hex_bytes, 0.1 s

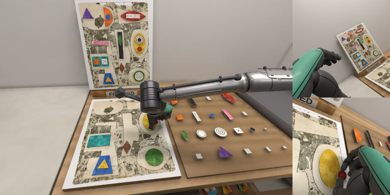R 44 387 369, 1 100 0, 40 0 92, 8, tips 17 30 107, 18 62 107, 7 44 68, -10 41 61, -22 40 55. L -401 117 129, 37 75 56, -15 64 -76, 96, tips 15 12 123, 21 -106 124, 4 -106 125, -13 -107 122, -28 -104 102. Base. Head -9 26. Camera 421, 2 58 81, 100 -3 0

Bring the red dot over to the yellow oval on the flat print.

8357EC841800800800F0F800800800800800800800800800800800800800800800800800800800800800000800800800800800800800800800800800800800800800800800800800800
